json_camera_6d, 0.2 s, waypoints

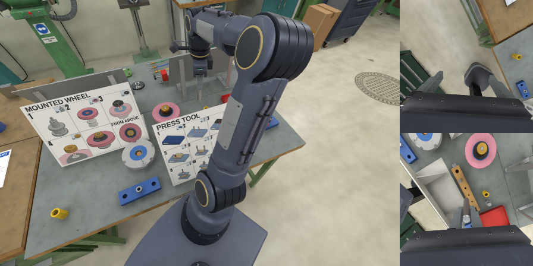R 0 -194 662, 0 58 81, -2 -81 58, 18. L -602 408 216, 0 58 82, 23 -79 56, 110. Base. Head -52 55. Camera 739, 0 -58 -82
{"right": {"position": [0.000, -0.194, 0.662], "rotation": [-1.000, 0.011, -0.014, -0.018, -0.811, 0.585], "gripper": 0.018}, "left": {"position": [-0.602, 0.408, 0.216], "rotation": [-0.974, -0.188, 0.129, 0.228, -0.795, 0.562], "gripper": 0.110}, "base": [0.000, 0.000, 0.000], "head": [-0.902, 0.954]}

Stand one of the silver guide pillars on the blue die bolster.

{"right": {"position": [0.047, -0.218, 0.658], "rotation": [-0.999, 0.031, -0.024, -0.039, -0.813, 0.580], "gripper": 0.000}, "left": {"position": [-0.601, 0.407, 0.216], "rotation": [-0.974, -0.188, 0.129, 0.228, -0.795, 0.563], "gripper": 0.110}, "base": [0.000, 0.000, 0.000], "head": [-0.893, 0.953]}
